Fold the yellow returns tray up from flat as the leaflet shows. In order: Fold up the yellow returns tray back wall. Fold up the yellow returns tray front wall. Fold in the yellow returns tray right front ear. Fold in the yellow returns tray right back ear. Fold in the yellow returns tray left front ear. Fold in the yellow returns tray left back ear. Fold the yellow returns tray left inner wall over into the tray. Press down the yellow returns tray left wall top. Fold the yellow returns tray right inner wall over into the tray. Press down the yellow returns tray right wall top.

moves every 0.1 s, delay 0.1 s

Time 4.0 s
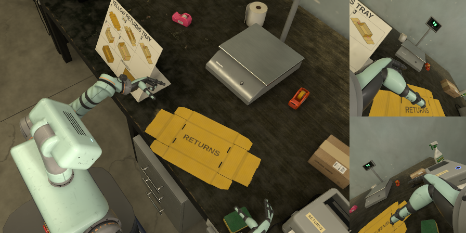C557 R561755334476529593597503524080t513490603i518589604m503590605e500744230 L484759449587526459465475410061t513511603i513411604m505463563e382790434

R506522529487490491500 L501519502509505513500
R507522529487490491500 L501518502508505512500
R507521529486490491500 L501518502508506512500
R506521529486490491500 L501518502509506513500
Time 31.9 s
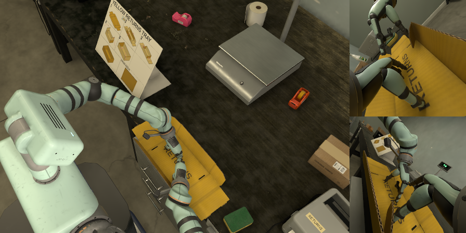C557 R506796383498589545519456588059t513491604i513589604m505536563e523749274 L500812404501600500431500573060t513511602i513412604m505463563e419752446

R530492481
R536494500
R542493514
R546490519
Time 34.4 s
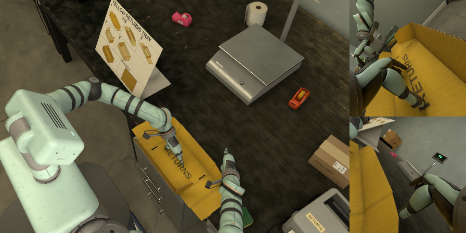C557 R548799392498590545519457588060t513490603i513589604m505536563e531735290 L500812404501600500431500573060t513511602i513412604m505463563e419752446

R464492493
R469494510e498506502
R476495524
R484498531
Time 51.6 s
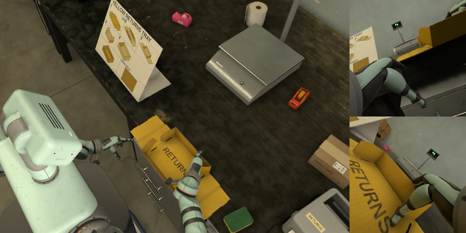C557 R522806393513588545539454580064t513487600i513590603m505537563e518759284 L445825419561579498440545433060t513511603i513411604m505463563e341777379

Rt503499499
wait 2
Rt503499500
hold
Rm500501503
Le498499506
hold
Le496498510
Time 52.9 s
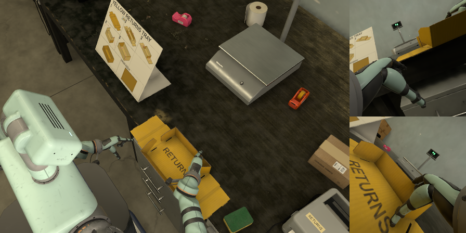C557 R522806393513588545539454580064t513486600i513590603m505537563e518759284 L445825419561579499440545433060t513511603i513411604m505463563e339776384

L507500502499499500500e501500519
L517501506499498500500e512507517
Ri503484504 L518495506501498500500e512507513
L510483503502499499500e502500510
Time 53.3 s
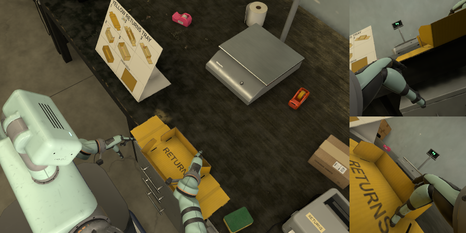C557 R522806393513588545539454580064t513486600i513590603m505537563e518759284 L449825421561579499442545432060t513511603i513411604m505463563e340777392

L503474500503499498500e494495508
L502468498504500498500i500499500e493494507
L506464495504500498500e496496506
L513460490505500497500i500498499e502500506
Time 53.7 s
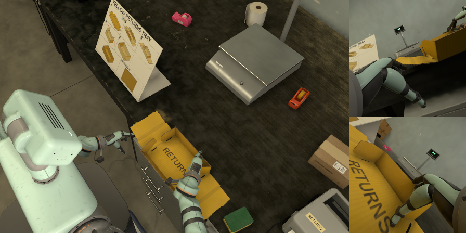C557 R522806393513588545539454580064t513486600i513589603m505537563e518759284 L451813421563577504443550434060t513511603i513413604m505463563e339776396

L519463484505500497500i500497499e509506501
L523472480505500497500i501496499e516511494
L527480482505500496500i501495498
Ri502485504 L530486487505500497500
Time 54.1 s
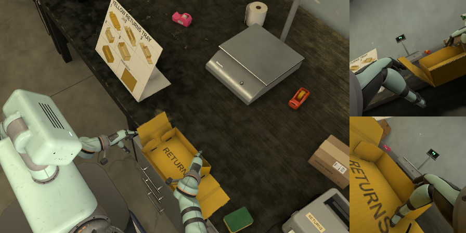C557 R522806393513588545539454580064t513486600i513589603m505537563e518759284 L459799414567574510446557438060t513510603i512412604m505463563e343778396

L529491491505498500500i501497499
L528494493506494504500
Ri502484504 L526494495505492507500
L524492497503493509500e537513493
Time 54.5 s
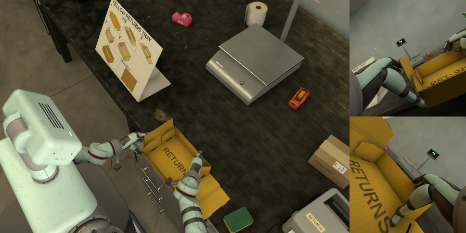C557 R522806393513588545539454580064t513486600i513590603m505537563e518759284 L471796410564574521449561439062t513511603i513409603m505463563e356785391

L522493497502495510500e535510503
L519498493500499511500i501500500e531506508
L516501491498502513500t501498501e529504509
Rm501502503 L514503491496502515500t501497501i500501500e529503508
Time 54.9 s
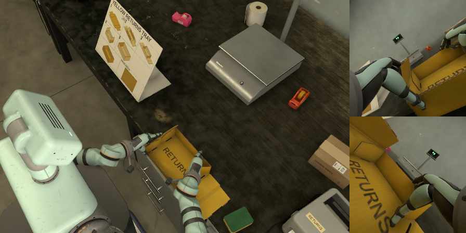C557 R522806393513588545539454580064t513486600i513590603m505537563e518759284 L479794408551583525443554438064t512513602i513409603m505463562e371789390

L513506493495503516500t502496501i500501500e529502508
L512508495494504516500e527501510
Ri502484504 L509507498493504516500t502496502e527500511
L507503500492504517500e529498510
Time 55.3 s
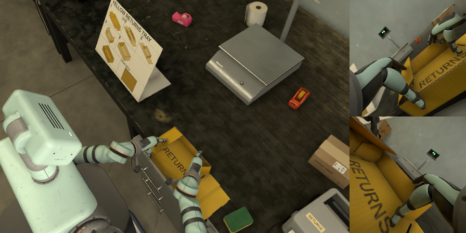C557 R522806393513588545539454580064t513486600i512590603m506537563e518759285 L483797405531593517430535438061t512512602i512413604m505463563e383790394

Rm500501502 L505499500491503518500i502497499e530497509
L504496501491503518500t501497501e531495507
Ri503484504 L507495504492502518500i502496499e535494505
L513494509493501518500t500499500e542491504
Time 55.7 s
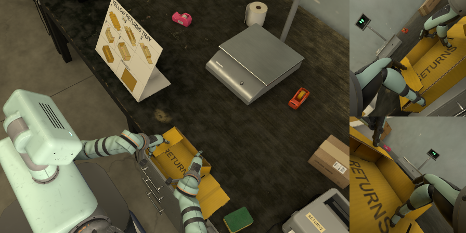C557 R522806393513588545539454580064t513486600i512590603m506537563e518759285 L484796405507600504421508439058t514509604i513413605m505463563e396789398

L519500511499500514500t500499500i501496498e536488515
L522511511509500506500t499501500e521486534
Rm499501501 L517519511514500502500t499503499e510487535
Ri503485504 L506521508514500504500e504493518
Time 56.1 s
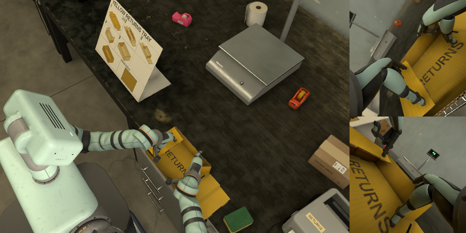C557 R522806394513588545539454580064t513486600i512589603m506537563e518759285 L492799409491599510421499439058t513509604i514412604m505463563e410784406

Rt503500500i504485504 L499519505512500505500i500496498e502498506
L496516505510500506500i499497499e500500502
L495513506509500505500i499498499
L495509506507500504500t500497501
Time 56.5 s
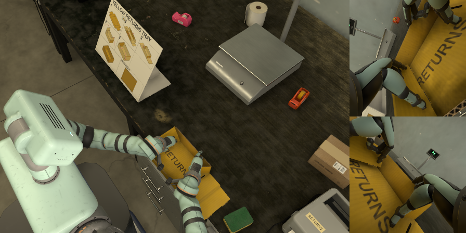C557 R523806393513588545539454580065t513486600i514589603m505537562e518759285 L491806412483595527421503439063t513513602i514411604m505463563e412782410

L495506507505500502500
Ri502485504 L494505509t500496501
L493504510t499496501
L492504510500500500500
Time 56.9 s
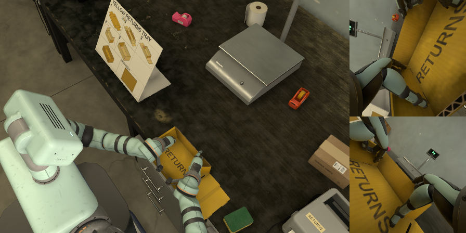C557 R523806393513588545539454580065t513486600i514590603m505537562e518759285 L489809415480593532421504439063t517512603i514410603m505463563e411782411

Rm500500502 L492503512t494495501i498501500
Ri501484504 L491504514t491495501i497502501
Rm501500502 L491505514i495503501
Lt488496500i493504501
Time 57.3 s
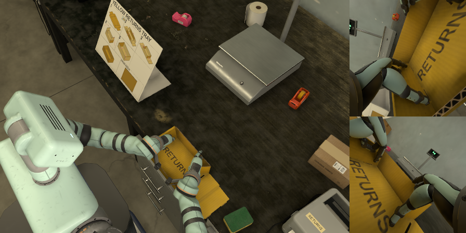C557 R522807393513589545539454580066t515486600i513591603m505537562e518759285 L488808417481593531421504439062t522511603i519408603m505463563e408782413

L494505509t487496500i491505501
Rm500499502 Lt484496499i490507501
Rt499500500 Lt483495500i490508502
Lt482494500i489509502
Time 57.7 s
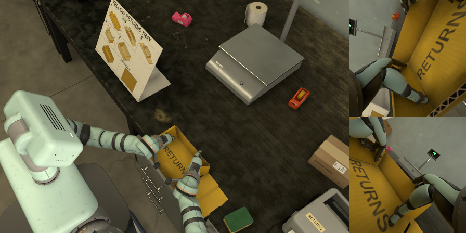C557 R522807394513589545539454580066t516485600i513591603m505537562e518759285 L487808417481593531421504439062t521510603i518406602m505463563e408782413

Rt499501500 Lt482494499i490511502
Rm500500503 Lt486494500i492511503
Rt498501500 Lt486494499i493513503
Lt489496499
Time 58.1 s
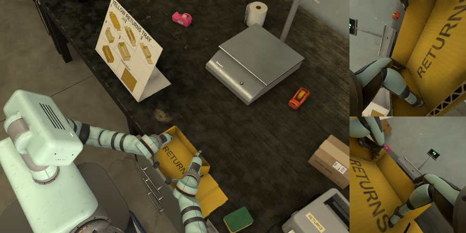C557 R522806394513589544539454580066t515484599i513590603m505537562e518759285 L486809418481593532421504439059t511508603i512410603m505463563e407782414

Rt498502501 Lt490496500
Lt491496500
Rt498502501 Lt493496499
Lt494496499i497507501
Rt497502500
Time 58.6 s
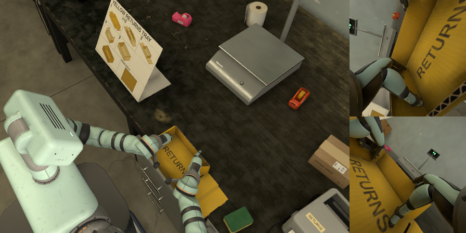C557 R522806394513589545539454580066t515484599i513590603m505537562e518759285 L487809418481593532421505439057t510508603i511412604m505463563e407782414

Lt492495500i497507501
Li497508501
Rt497502501
Rt495503501m500500504 Lt492496500i497509502
Lt494497500i498510502
Rt496502501 Lt496497499i498511502
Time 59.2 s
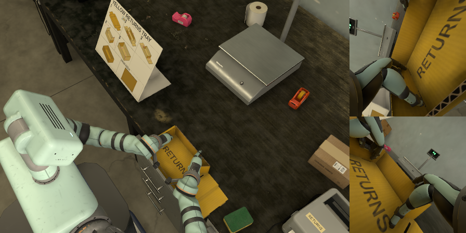C557 R522806394513589545539454580067t513484599i513590603m505537562e518759285 L486809418481593532421505439056t510507603i512414604m505463563e407782414

Lt497497500
Ri501484504 Li498510502
Lt495497500
Lt497497500
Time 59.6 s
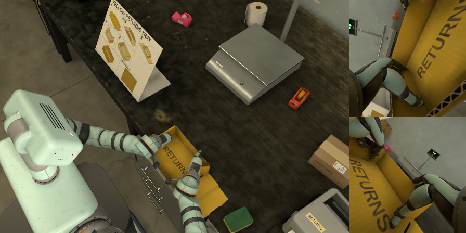C557 R522806394513589545539454580066t512484599i513590603m505536563e518759285 L486809419481593532421505439054t511507603i513418605m505463563e407782414

Ri501484504 Lt498498500
hold
Li498507501
Rm500501503 Lt499499500
Li498506500
Li497505500
Lt499499500
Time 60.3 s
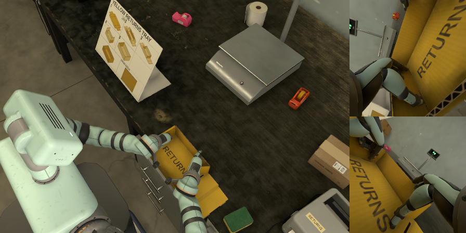C557 R522806394513589545539454580066t512484599i513590603m505536563e518759285 L486809419481593532420505440052t512506603i514419606m505463563e407782414

Li497504500
hold
Lt500499500i497505500
hold
Li497506501
Lt500502501i496507501m501500499
Lt500503501
Lt500504500
Lt501503500
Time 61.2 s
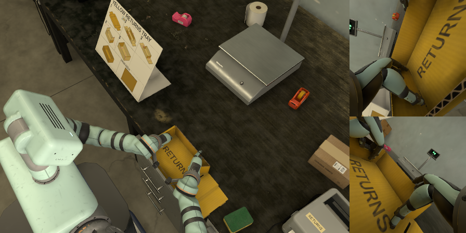C557 R522806394512589545539454580066t512484599i513590603m505536563e518759285 L486809419481593533420505440054t512508604i513419606m506463562e407782415

Lt500502500
hold
Rm500502502
Lm500500501
hold
Lm499500501
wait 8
Rm500501503
hold
hold
hold
Rt498502501 L499495504504500494500
L500490505509501488500
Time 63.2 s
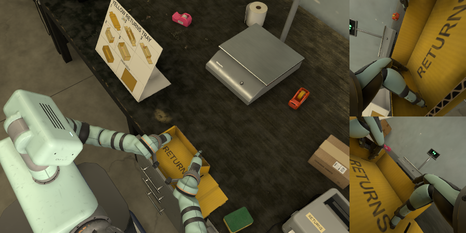C557 R522807394512589545539454580067t512484599i513590603m505537562e518759285 L486809419482593533420506440055t513510603i513421606m505463563e407782415

L500487505511499486500
L500487505510498485500t499500500i496500499
L500488505509498484500i496498499m501500499
L499489504508498483500i495496499
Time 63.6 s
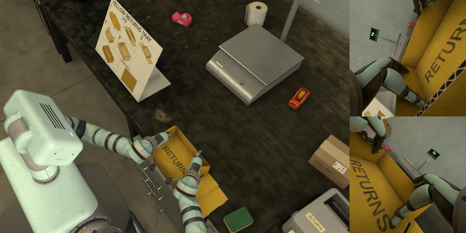C557 R522807394512589544539454580067t512484599i513590603m505537563e518759285 L488804420502589546423532444053t513511603i514427607m505463563e402782419

Ri501484504 L498490505504499483500i495494499
Rm500501502 L498491505501501483500
L498493506498503483500i494493498
L497496506497504484500i494493498e485492518
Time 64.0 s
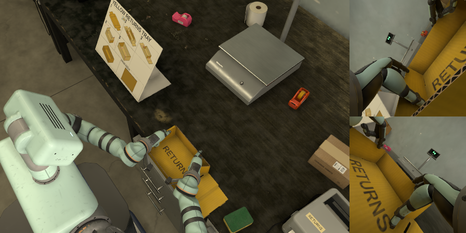C557 R522807394512589544539455580067t512484599i513590603m505537563e518759285 L488801420522584550432550447054t513511603i514426607m506463562e397781423

L498502503497500490500i498494498
L500505502499496497500i502492499
L500508501t497498500i503493499
L499509499500500500500t496498500i503495499
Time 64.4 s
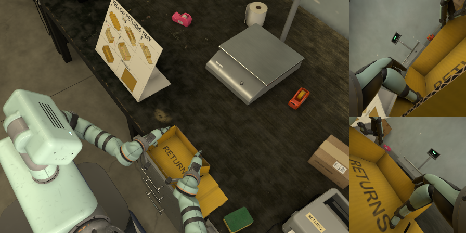C557 R522807394512589545539454580067t512484599i513590603m505537563e518759285 L487802422534581548440558445060t515511603i510414604m506463562e393780426

L499510498500500500500
L499512498500499500500m499501501
L499512499t496500500m499503502
Lm500504503
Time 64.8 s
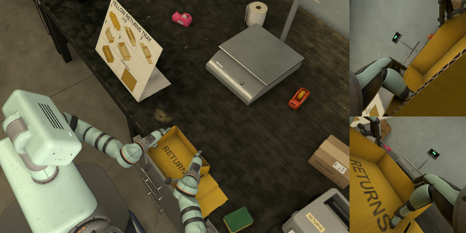C557 R522807393512589545539454580066t512484599i513590603m505536563e518759285 L487803421534581549441559444060t513509603i512413605m505459561e393780424

Lt497502499m500504503
Li501497499m500505503
hold
Li501497499m500506503
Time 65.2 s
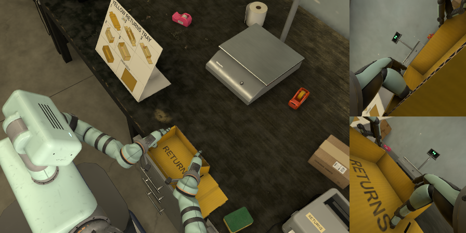C557 R522807393512589545539454580066t512485599i513590603m505536563e518759285 L487803421534581549441558444060t513509603i513412604m505459562e393781424

Lt497502498i500498499m500507502
hold
Lt495500499i499499500m501507502
Rm500502501 Lt498499500m501508502
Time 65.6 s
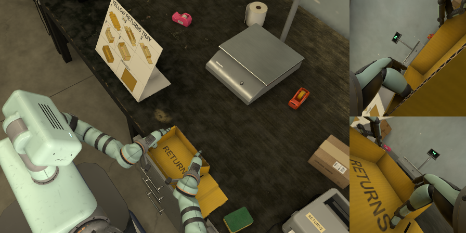C557 R522807393512589545539454580066t512485599i513590603m505536563e518759285 L487803421534581549441558444061t513510602i513413605m505460562e393781424

Lt497498500m501507501
Lt498498501m501508500
Lt496497500m501508500
Lm500509500
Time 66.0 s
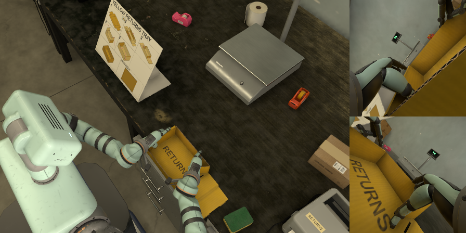C557 R522807393512589545539454580066t512485599i513590603m505537562e518759285 L487802421534581549441558444061t513510603i513411604m505462563e393781424

Lt497496500m500509499
L499512501500500500500m500509498
Rm500501502 Lt500497500m501508497
Lt498497500m501508496
L499513500500500500500t496497500m501508496
Lt497498500m500508495
